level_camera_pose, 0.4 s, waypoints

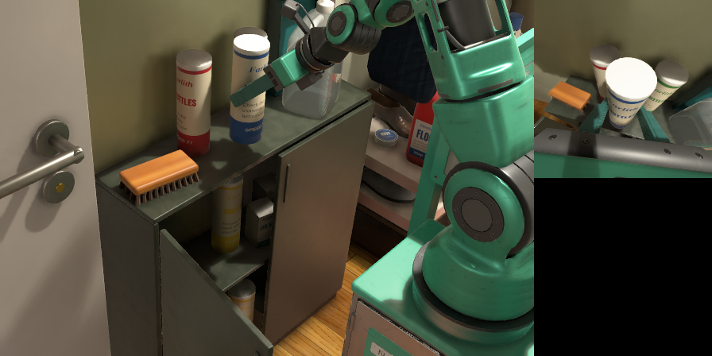R 15 741 1218, -58 71 40, 57 1 82, 61. Camera 1195, 4 61 79, 100 -7 0
R504685554442571540557501582061

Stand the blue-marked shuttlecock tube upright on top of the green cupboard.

R501694558444571543562501579059
